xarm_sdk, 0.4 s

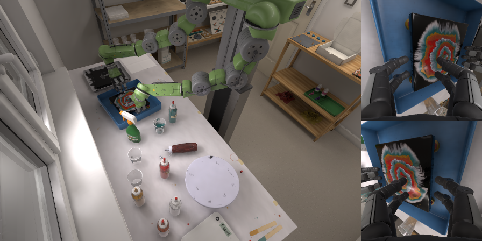R 510 -401 82, -4 50 -87, 8 -86 -50, 57, tips 18 -38 147, 18 35 147, -18 36 147, -18 -38 147. L 492 -213 82, 4 -50 -87, 7 -86 50, 57, tips 18 38 147, 18 -35 146, -18 -35 146, -18 38 147. Base. Camera 798 662 1030, -39 -50 -77, -82 56 5
right.set_servo_cartesian([509.9, -401.1, 82.3, -150.0, -0.1, 5.0])
right.set_gripper_position(387)
right.move_thumb(18.4, -38.3, 146.8)
right.move_index(18.4, 35.2, 146.9)
right.move_middle(-18.4, 35.8, 146.9)
right.move_ring(-18.4, -38.0, 146.7)
left.set_servo_cartesian([492.5, -213.2, 82.3, 150.1, 0.0, 4.8])
left.set_gripper_position(386)
left.move_thumb(18.4, 38.0, 146.8)
left.move_index(18.4, -35.3, 146.5)
left.move_middle(-18.4, -34.7, 146.4)
left.move_ring(-18.4, 37.8, 146.8)
base.move(0.0, 0.0, 0.0)

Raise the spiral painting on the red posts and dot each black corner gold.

right.set_servo_cartesian([509.8, -401.8, 84.7, -150.0, 0.0, 5.0])
right.set_gripper_position(407)
right.move_thumb(18.4, -38.4, 146.8)
right.move_index(18.4, 37.3, 147.0)
right.move_middle(-18.4, 38.0, 147.2)
right.move_ring(-18.4, -38.3, 146.8)
left.set_servo_cartesian([492.6, -212.6, 84.3, 150.1, 0.1, 4.8])
left.set_gripper_position(403)
left.move_thumb(18.4, 38.1, 146.8)
left.move_index(18.4, -37.3, 146.4)
left.move_middle(-18.4, -37.4, 146.4)
left.move_ring(-18.4, 37.5, 146.6)
base.move(0.1, 0.1, 0.0)
